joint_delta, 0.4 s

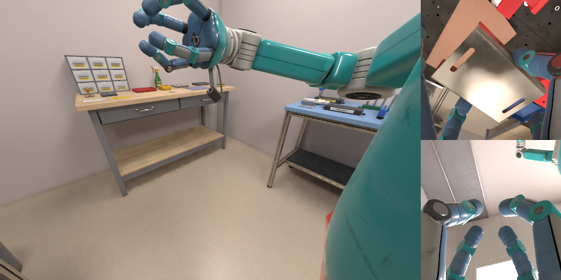R joints 20 67 -19 122 -26 49 69, 345 -170 1157, -2 100 4, -57 -5 82, 26, tips 0 -20 123, 19 0 123, 0 20 123, -20 0 123. L joints 76 135 -96 80 -58 90 33, 120 725 1108, 1 -17 -99, 24 96 -16, 57, tips 0 35 123, 75 0 122, 0 -35 123, -75 0 122. Torso joints 494. Base. Head -46 28. Camera 139 -65 1117, 62 -64 -46, -72 -70 0

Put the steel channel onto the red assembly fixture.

R500500501500501501500501t500500499i500500500m500500500r499500500 L497456430375475419468485t500465483m500547468r500500500 B500500500
